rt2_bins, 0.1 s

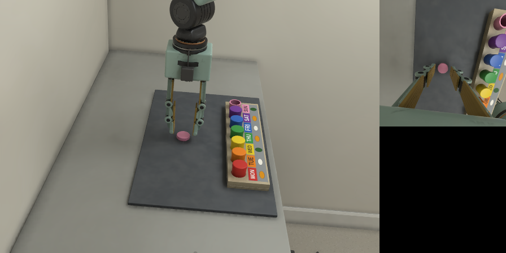R 741 -15 58, 0 0 -100, -84 -55 0, 53. Base. Camera 103 904 766, 47 -70 -54, -80 -59 7

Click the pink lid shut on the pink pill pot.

0 128 128 126 128 128 128 178 128 128 128
